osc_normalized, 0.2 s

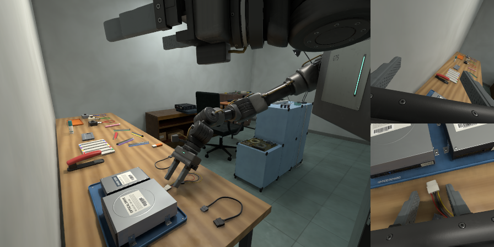R 629 122 28, 38 54 -75, 82 -58 0, 50. L 548 392 447, 99 -15 -7, -14 -99 6, 110. Camera 417 630 391, 29 -92 -26, -95 -30 0

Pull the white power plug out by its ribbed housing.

[-0.059, -0.083, 0.192, 0.043, -0.030, 0.000, 0.10, 0.000, 0.000, 0.000, 0.000, 0.000, 0.000, -1.00]
